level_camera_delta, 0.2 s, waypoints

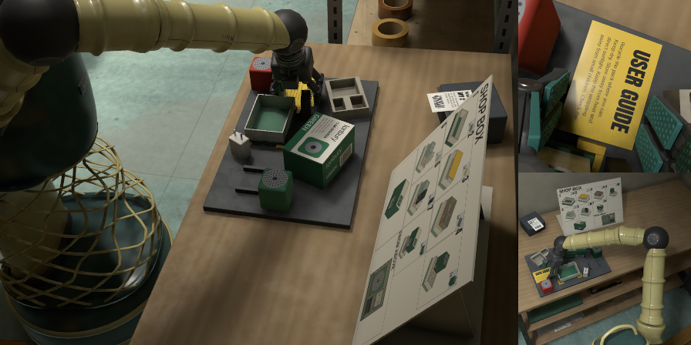R 2 891 1136, 8 93 37, 98 0 -21, 73. Camera 928, -7 71 70, 100 10 0

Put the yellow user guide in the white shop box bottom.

R501501501501500499492
